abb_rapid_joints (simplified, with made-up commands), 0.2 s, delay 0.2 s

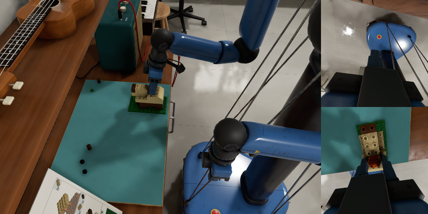R joints -14 -7 117 -2 -102 13, 408 -142 813, 14 0 -99, 0 -100 0, 38. L joints -1 -41 138 0 -97 1, 190 214 807, 0 0 -100, 1 -100 0, 0. Torso joints 662. Base. Camera 331 558 1510, 4 -65 -76, -100 -8 1
T_ROB_R: MoveAbsJ [-13.8,-6.7,116.6,-1.9,-102.0,13.2], v10, fine, tool0;
T_ROB_R: g_MoveTo 38.2;
T_ROB_L: MoveAbsJ [-0.9,-41.0,138.1,0.0,-97.2,1.3], v10, fine, tool0;
T_ROB_L: g_MoveTo 0.0;
Set_torso [661.7];
Set_base [0.0,0.0,0.0];

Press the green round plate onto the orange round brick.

T_ROB_R: MoveAbsJ [-13.8,-6.2,118.6,-1.9,-104.5,13.1], v60, fine, tool0;
T_ROB_L: g_MoveTo 0.5;
Set_base [-0.1,-0.1,0.0];
